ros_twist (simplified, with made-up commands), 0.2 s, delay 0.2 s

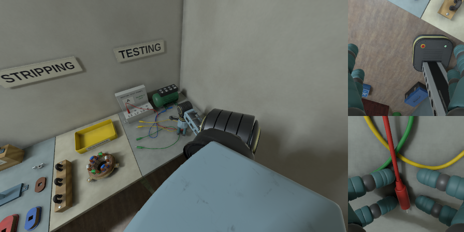R 289 -471 -8, 0 0 -100, 32 -95 0, 21, tips 19 -18 109, 19 19 109, -19 18 109, -19 -19 108. L 473 309 291, 0 0 -100, 0 -100 0, 112, tips 19 66 131, 19 -66 131, -19 -66 131, -19 66 131. Base. Head -57 49. Camera 94 -64 663, 36 -55 -76, -84 -55 0

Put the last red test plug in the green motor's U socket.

right_twist: {linear: {x: 0.052, y: 0.041, z: 0.005}, angular: {x: 0.00, y: 0.00, z: 0.33}}
right_gripper: {position: 0.024}
right_thumb: {thumb_x: 0.000, thumb_y: 0.000, thumb_z: 0.000}
right_index: {index_x: 0.000, index_y: 0.000, index_z: 0.006}
right_middle: {middle_x: 0.000, middle_y: 0.000, middle_z: 0.000}
right_ring: {ring_x: 0.000, ring_y: -0.001, ring_z: 0.005}
left_twist: {linear: {x: 0.000, y: 0.000, z: 0.000}, angular: {x: 0.00, y: 0.00, z: 0.00}}
left_gripper: {position: 0.112}
left_thumb: {thumb_x: 0.000, thumb_y: 0.000, thumb_z: 0.000}
left_index: {index_x: 0.000, index_y: 0.000, index_z: 0.000}
left_middle: {middle_x: 0.000, middle_y: 0.000, middle_z: 0.000}
left_ring: {ring_x: 0.000, ring_y: 0.000, ring_z: 0.000}
cmd_vel: {linear: {x: 0.000, y: 0.000}, angular: {z: 0.00}}
head: {pan: 0.00, tilt: 0.00}
